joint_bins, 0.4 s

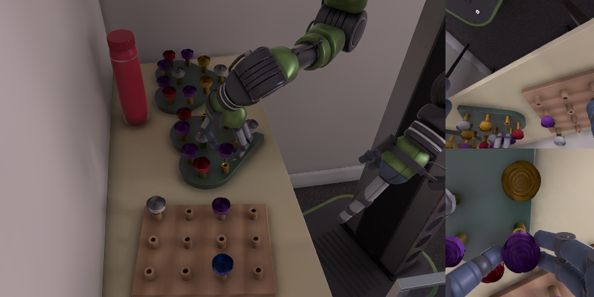R joints -23 -7 112 -39 -94 -109, 427 -148 94, -1 0 -100, -57 82 0, 27, tips 0 -23 144, 12 22 146, -12 21 146. L joints -28 -42 143 -25 -62 -109, 298 118 165, 21 -37 -91, 86 50 0, 126, tips 0 75 145, 12 -74 147, -12 -74 147. Torso joints 681. Base. Camera 746 409 744, -34 -61 -71, -87 49 0

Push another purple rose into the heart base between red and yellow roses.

128 127 115 128 140 137 25 128 128 128 128 128 128 128 128 128 128 128 128 128 128 128 255 128 128 128 128 128 128 128 128 128 128 128 128 128
